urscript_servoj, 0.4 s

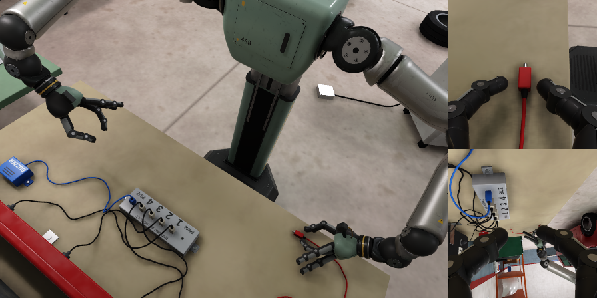R joints 95 54 -101 75 -71 48 -68, 567 -268 195, -11 69 -71, -99 -10 5, 29, tips 0 -24 145, 23 102 129, 0 22 146, -23 103 129. L joints 26 82 -58 87 -45 49 97, 402 397 29, 13 -81 -57, -99 -9 -10, 29, tips 0 24 145, 23 -101 131, 0 -23 146, -23 -103 129. Torso joints 795. Base. Camera 826 247 853, -54 -23 -81, -54 83 12
servoj([1.6639, 0.9427, -1.7686, 1.3115, -1.2447, 0.8375, -1.1811]) # right
rq_move(197) # right
set_thumb([0.000, -0.024, 0.145]) # right
set_index([0.023, 0.102, 0.129]) # right
set_middle([0.000, 0.022, 0.146]) # right
set_ring([-0.023, 0.103, 0.129]) # right
servoj([0.4527, 1.4391, -1.0192, 1.5113, -0.7928, 0.8604, 1.6992]) # left
rq_move(196) # left
set_thumb([0.000, 0.024, 0.145]) # left
set_index([0.023, -0.101, 0.131]) # left
set_middle([0.000, -0.023, 0.146]) # left
set_ring([-0.023, -0.103, 0.129]) # left
set_torso([0.795])
set_base([0.000, 0.000, 0.0000])

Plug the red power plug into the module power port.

servoj([1.6654, 0.9432, -1.7682, 1.3125, -1.2460, 0.8377, -1.1806]) # right
rq_move(196) # right
set_middle([0.000, 0.023, 0.146]) # right
servoj([0.5099, 1.4261, -1.1117, 1.5148, -0.7393, 0.8481, 1.7224]) # left
set_index([0.023, -0.104, 0.128]) # left
set_middle([0.000, -0.022, 0.146]) # left
set_torso([0.794])
set_base([0.000, 0.000, -0.0001])
